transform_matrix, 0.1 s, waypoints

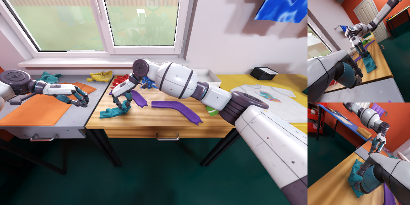R 698 178 805, -2 7 -100, -17 98 8, 5, tips 21 41 154, 30 66 155, 6 66 155. L 691 401 826, 12 -34 -93, -29 88 -36, 0, tips 19 -52 152, 30 -65 155, 6 -65 154. Base. Head 0 42. Camera 265 0 1223, 74 0 -67, 0 -100 0
right matrix: -0.985 -0.173 -0.017 0.698 -0.173 0.982 0.074 0.178 0.004 0.076 -0.997 0.805; gripper: 0.005; thumb: 0.021 0.041 0.154; index: 0.030 0.066 0.155; middle: 0.006 0.066 0.155
left matrix: -0.949 -0.293 0.120 0.691 -0.317 0.884 -0.343 0.401 -0.006 -0.363 -0.932 0.826; gripper: 0.000; thumb: 0.019 -0.052 0.152; index: 0.030 -0.065 0.155; middle: 0.006 -0.065 0.154
base: 0.000 0.000 0.000
head: 0.001 0.732

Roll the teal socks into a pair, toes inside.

right matrix: -0.986 -0.163 -0.020 0.699 -0.164 0.984 0.065 0.176 0.009 0.068 -0.998 0.804; gripper: 0.000; thumb: 0.023 0.063 0.147; index: 0.029 0.052 0.150; middle: 0.006 0.059 0.151
left matrix: -0.948 -0.294 0.125 0.692 -0.319 0.882 -0.346 0.401 -0.009 -0.368 -0.930 0.827; gripper: 0.001; thumb: 0.021 -0.053 0.152; index: 0.030 -0.063 0.154; middle: 0.006 -0.065 0.155
head: -0.005 0.735
